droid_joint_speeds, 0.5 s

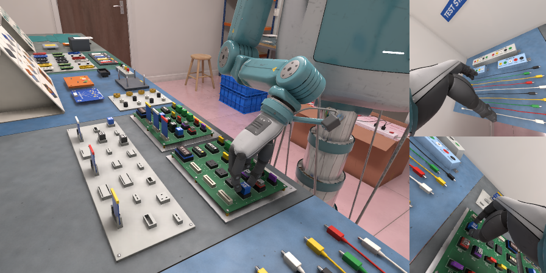R joints 6 14 -40 107 -26 -91 75, 383 -162 38, 4 -3 -100, 81 -59 4, 8, tips 14 31 124, 16 63 126, 7 45 63. L joints 71 32 -64 114 42 -98 67, 491 113 307, 0 0 -100, -100 0 0, 96, tips 15 12 123, 21 -106 124, 4 -106 125. Torso joints 427. Base. Camera 801 -83 356, -82 -33 -47, -40 91 5

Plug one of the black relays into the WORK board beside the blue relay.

[-0.06, 0.22, 0.14, 0.34, 0.17, -0.12, -0.12, 0.87, 0.000, 0.000, 0.000, -0.002, 0.001, 0.000, 0.000, -0.003, 0.009, 0.00, 0.00, 0.00, 0.00, 0.00, 0.00, 0.00, 0.00, 0.000, 0.000, 0.000, 0.000, 0.000, 0.000, 0.000, 0.000, 0.000, 0.000, 0.000, 0.000, 0.000]
